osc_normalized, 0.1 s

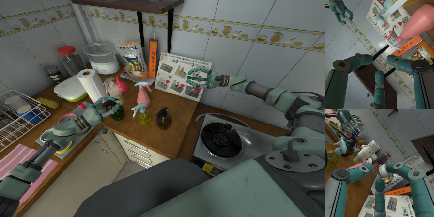R 542 -365 299, 52 85 1, 79 -49 37, 26, tips 0 -21 147, 18 10 146, -18 11 146. L 592 28 211, 37 -93 0, 22 9 -97, 30, tips 0 23 146, 20 -11 146, -20 -12 146. Base. Head -22 49. Camera 98 -32 673, 61 -25 -75, -38 -92 0

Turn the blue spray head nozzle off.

[0.000, 0.000, 0.000, 0.000, 0.000, 0.000, 0.63, 0.000, 0.000, 0.000, 0.000, 0.000, 0.000, 0.000, 0.000, 0.000, -0.027, -0.010, -0.035, -0.063, 0.153, -0.019, 0.58, 0.000, 0.000, 0.000, 0.000, 0.000, 0.000, 0.000, 0.000, 0.000, 0.000, 0.000, 0.000, 0.000, 0.000]
